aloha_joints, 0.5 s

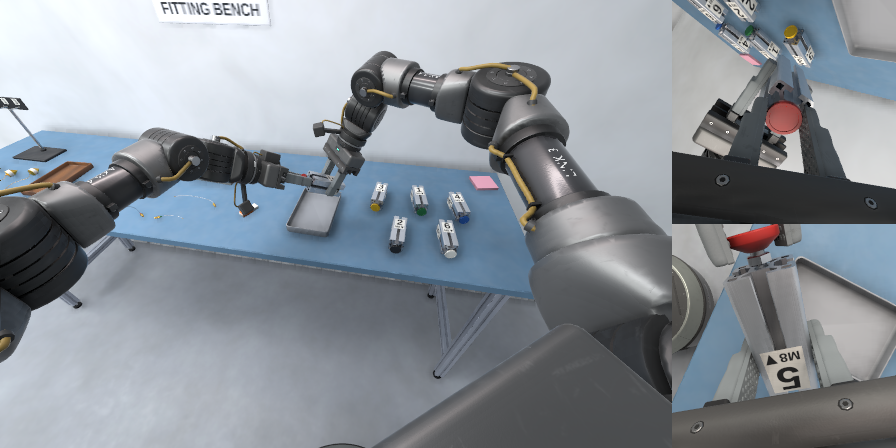R joints 102 34 -105 65 -67 32 35, 661 -268 980, 8 44 -89, 100 1 10, 40. L joints 89 -4 -89 49 -35 26 -93, 656 -201 1022, 6 -86 -50, 95 21 -25, 29. Torso joints 696. Camera 125 -36 1397, 65 -31 -69, -43 -90 0
[1.546, -0.077, -1.554, 0.864, -0.611, 0.462, -1.617, 0.26, 1.779, 0.592, -1.829, 1.128, -1.170, 0.558, 0.616, 0.36, 0.696]

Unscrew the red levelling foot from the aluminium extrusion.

[1.440, -0.143, -1.143, 0.710, -0.962, 0.262, -0.739, 0.21, 1.780, 0.593, -1.828, 1.131, -1.170, 0.556, 0.617, 0.00, 0.697]
